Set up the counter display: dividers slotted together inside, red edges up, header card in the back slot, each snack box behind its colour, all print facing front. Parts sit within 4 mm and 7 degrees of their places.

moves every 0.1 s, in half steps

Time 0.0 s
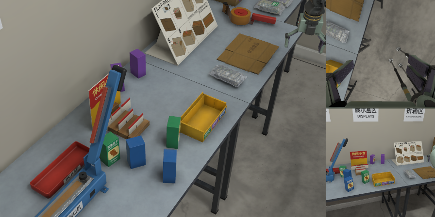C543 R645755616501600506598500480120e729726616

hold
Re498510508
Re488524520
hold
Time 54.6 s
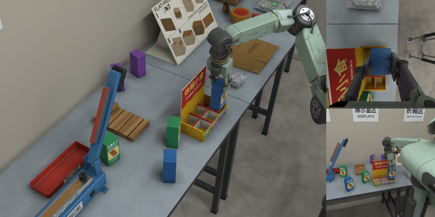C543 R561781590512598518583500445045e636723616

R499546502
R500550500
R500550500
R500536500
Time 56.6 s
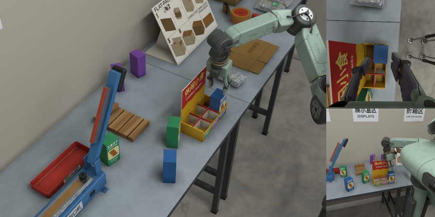C543 R560780588510598520585502448053e635723616

R462482450508474508500e462492486
R458494443508470508500e451510491
R456498440510468509500e441524494
R456498440510468509500e444514487
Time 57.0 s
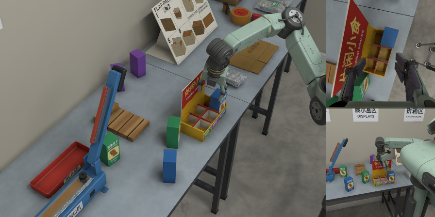C543 R550777574497596527595511471077e624724613

R456498442512468509500e449498476
R452498441512468508500
R450498441512470508500
R444498439514470508500e435508466
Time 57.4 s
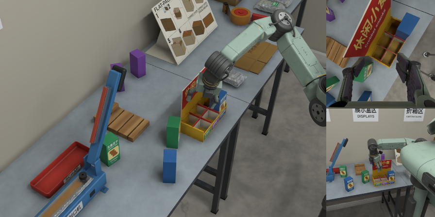C543 R539777561484592535598518496078e612723607

R438500439517470507500e425524465
R433504440517470507500e429514456
R426504438517470505500e434502445
R423502440517470505500
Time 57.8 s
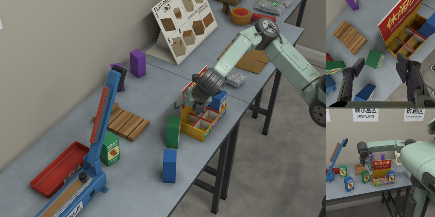C543 R524777548473587541596520520078e596725597

R419504439519470505500
R417506438519472505500
R414504437522472504500
R413504439522474504500
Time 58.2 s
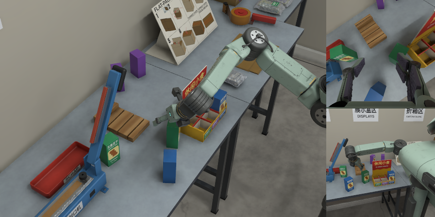C543 R505778534462579548589517543078e583726580

R413504439522474504500
R413504439524474504500
R415504439524474502500
R412506437524474502500
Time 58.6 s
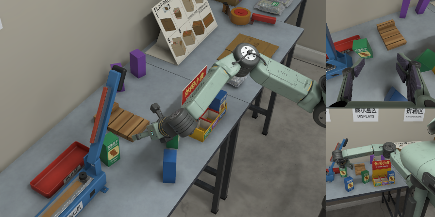C543 R487779520451570553579508561078e573729561

R414508443524478502500
R420508451524480502500
R439516479514486502500
R461522506506494502500
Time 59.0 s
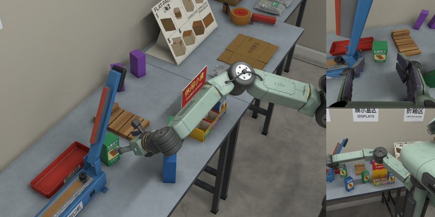C543 R472782513445562556571499571078e568736544

R479516515501498502500
R494506507
hold
hold
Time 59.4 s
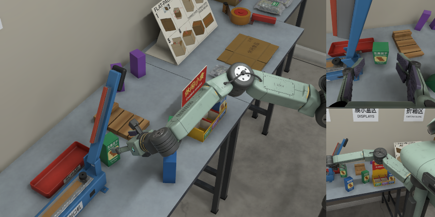C543 R470784514444561556570500571078e567737544

hold
hold
R499500502
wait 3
R489514511
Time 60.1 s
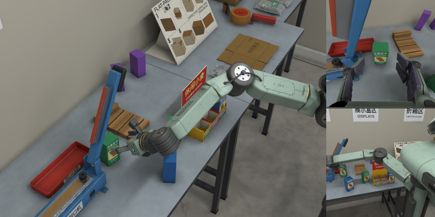C543 R470784514444561555570500571078e567737545

R478526521500502500500
R472534528
R469534529
R469534531
